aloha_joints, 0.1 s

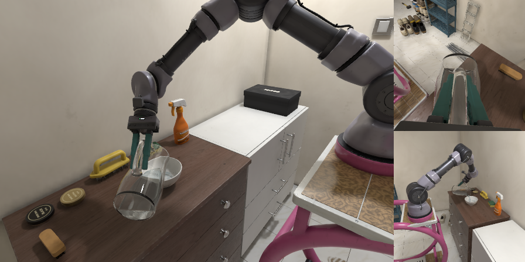R joints -10 53 32 88 9 60 52, 680 365 1021, -42 56 -71, 80 60 0, 21. Camera 221 614 1367, 61 -65 -45, -74 -67 -4
[-0.167, 0.928, 0.560, 1.535, 0.155, 1.043, 0.899, 0.26]

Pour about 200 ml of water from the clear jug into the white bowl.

[-0.146, 0.933, 0.575, 1.530, 0.161, 1.065, 0.877, 0.00]
